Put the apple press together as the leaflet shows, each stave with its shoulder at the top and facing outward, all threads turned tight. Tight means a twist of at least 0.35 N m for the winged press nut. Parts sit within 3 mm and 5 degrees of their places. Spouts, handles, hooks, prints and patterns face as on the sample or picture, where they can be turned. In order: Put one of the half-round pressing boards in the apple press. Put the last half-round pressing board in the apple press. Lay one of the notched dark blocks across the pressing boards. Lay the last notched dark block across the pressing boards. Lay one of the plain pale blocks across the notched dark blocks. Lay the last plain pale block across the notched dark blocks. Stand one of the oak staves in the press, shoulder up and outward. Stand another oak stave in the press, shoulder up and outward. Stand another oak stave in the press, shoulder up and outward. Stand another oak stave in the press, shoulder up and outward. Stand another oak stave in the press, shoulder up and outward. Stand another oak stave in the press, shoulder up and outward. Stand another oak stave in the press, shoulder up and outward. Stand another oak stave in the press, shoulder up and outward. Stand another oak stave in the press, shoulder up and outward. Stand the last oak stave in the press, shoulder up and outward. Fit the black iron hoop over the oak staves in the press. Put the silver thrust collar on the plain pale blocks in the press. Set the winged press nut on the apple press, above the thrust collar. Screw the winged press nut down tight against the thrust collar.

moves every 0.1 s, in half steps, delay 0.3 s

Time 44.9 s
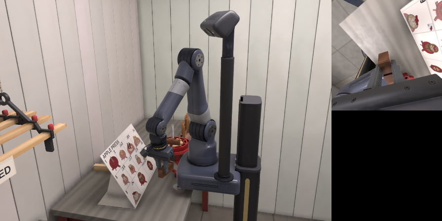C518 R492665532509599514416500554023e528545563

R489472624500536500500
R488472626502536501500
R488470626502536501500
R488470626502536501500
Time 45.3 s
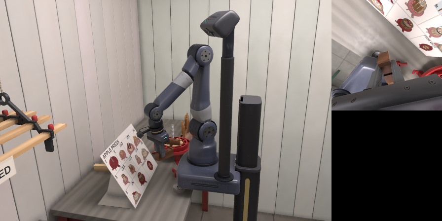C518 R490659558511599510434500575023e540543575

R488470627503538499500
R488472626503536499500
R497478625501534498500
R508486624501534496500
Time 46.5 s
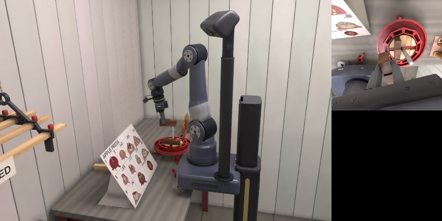C518 R495647637518598497506502600023e533544586

R515572546503512499500
R505594517503504499500
R499604497
R496600492
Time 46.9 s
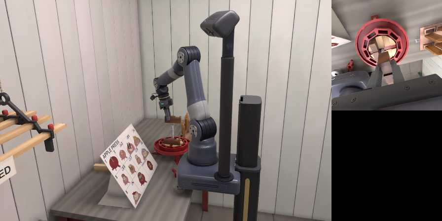C518 R502651658520598494525501597023e527548601

R498574493
R498546495
R499524497
R500510500
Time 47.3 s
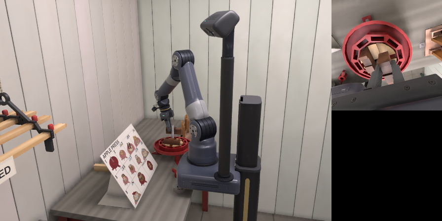C518 R502672659520598494527500596023e520554613

hold
hold
hold
R501504498
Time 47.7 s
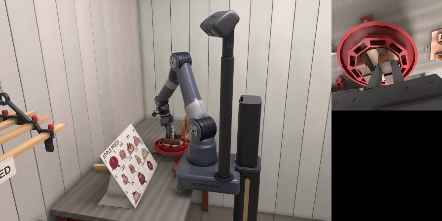C518 R502678659520598494527500596023e518556616

R499508496499502497500
R500510494
R501510498
R500512500
R500512500
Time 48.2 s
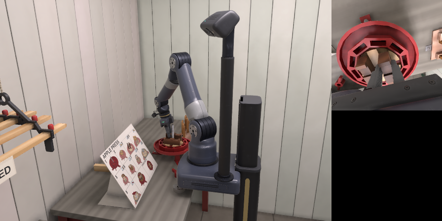C518 R502679658521598494528500596023e518556617

R500510500
R500510500
R500508500
hold
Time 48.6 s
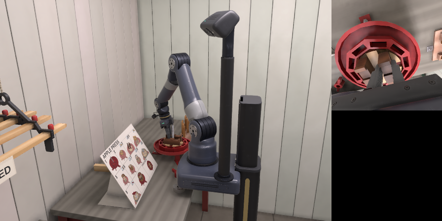C518 R502681658521598494528500596023e517557618

hold
R501504498500500500513
hold
hold
hold
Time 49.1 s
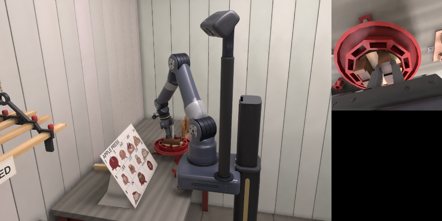C518 R502682658521598494528500596023e516558619

R500496500
R500486500
R498472499
R494458498500502500500
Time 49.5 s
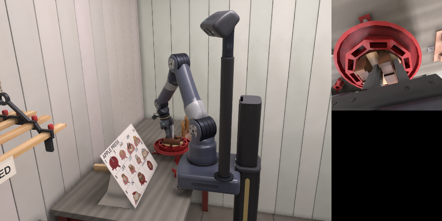C518 R502683658521598494528500596036e516558619

R477452494502508501514
R449458488505516504500
R420470481507524505500
R396478477507532505500
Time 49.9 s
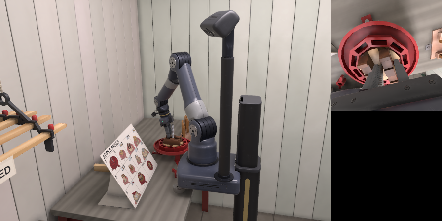C518 R501676658521598494528500596036e518555615

R384484473506534506500
R382486472507536509500
R382486472507538509500
R380486473505538508500
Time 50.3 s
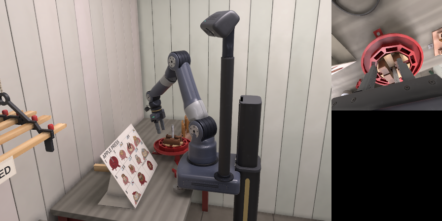C518 R486669654517598495544497590050e515554609

R382492474505538508500
R386502473505538508500
R386516473505540508500
R386532473505542508500
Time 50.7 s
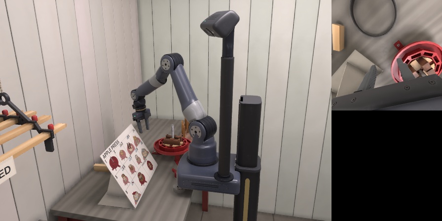C518 R460665648511599497567495574050e505557607

R392542476504540508500
R403550480503536510500
R424560485504530508500
R453572489502520505500
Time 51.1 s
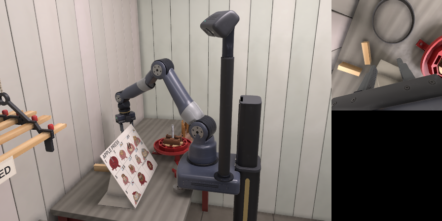C518 R435668642505600499586496550050e493564606

R478580496
R494582500499502502500
R500570500
R502548501
